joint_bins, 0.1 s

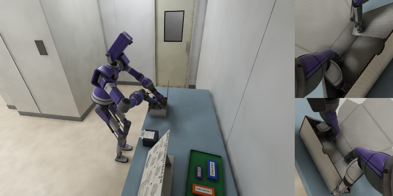R joints 81 40 -93 120 17 -73 62, 453 -67 62, 16 -17 -97, 90 43 7, 96, tips 15 -12 123, 21 106 124, 5 107 125, -12 107 121. L joints 52 34 -57 108 14 -73 43, 482 103 17, 4 13 -99, -97 25 -1, 80, tips 15 1 125, 21 -95 125, 4 -94 125, -13 -94 121. Torso joints 476. Base. Camera 675 -1299 995, -19 82 -54, 98 20 -4

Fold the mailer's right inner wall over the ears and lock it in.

131 122 128 120 143 122 121 255 128 128 128 128 128 128 128 128 128 128 128 128 128 128 128 128 128 128 128 174 128 128 128 128 128 128 128 128 128 128 128 128 128 128 128 128
